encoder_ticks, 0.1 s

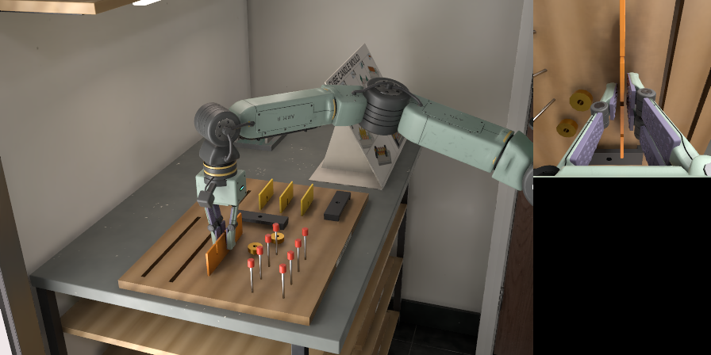R joints 36 106 -96 64 -74 92 -41, 862 -45 51, 0 -1 -100, 93 -38 0, 11. Torso joints 617. Base. Camera 801 1050 690, -2 -91 -42, -100 4 -3
2461,3255,961,2775,1211,3099,1587,11,617,0,0,2048

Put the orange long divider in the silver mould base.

2462,3251,959,2779,1209,3094,1588,11,617,0,0,2048
